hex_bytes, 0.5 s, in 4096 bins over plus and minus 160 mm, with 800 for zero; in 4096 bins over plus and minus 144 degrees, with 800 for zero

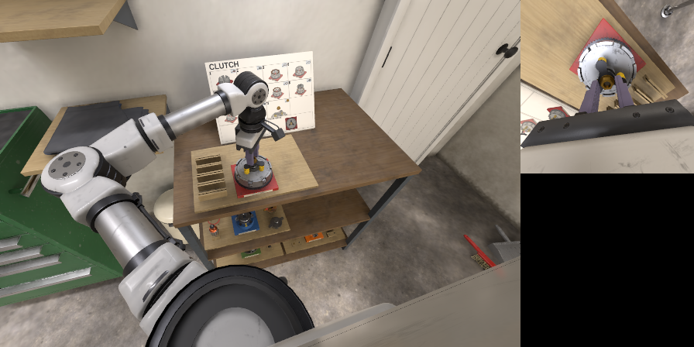R -24 468 451, -1 100 0, -37 0 -93, 28. Camera 586, 0 77 64, 100 0 0

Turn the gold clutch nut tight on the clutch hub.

8008008007FF7FE485BE8
